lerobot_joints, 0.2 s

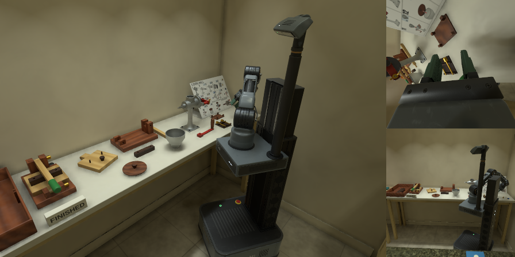R joints 123 43 83 43 68 -53, -124 -499 115, 58 -27 -77, -81 -5 -59, 42. Torso joints 512. Base. Camera 674 1051 745, -25 -86 -44, -96 28 2
{"j1.pos": 123.1, "j2.pos": 43.5, "j3.pos": 82.5, "j4.pos": 42.9, "j5.pos": 67.6, "j6.pos": -52.6, "grip.pos": 44, "t1.pos": 512.3, "forward.pos": 0.0, "left.pos": 0.0, "turn_left.pos": 0.0}

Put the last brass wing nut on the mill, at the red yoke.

{"j1.pos": 124.7, "j2.pos": 43.5, "j3.pos": 82.5, "j4.pos": 40.4, "j5.pos": 60.1, "j6.pos": -56.5, "grip.pos": 44, "t1.pos": 512.3, "forward.pos": 0.0, "left.pos": 0.0, "turn_left.pos": 0.0}
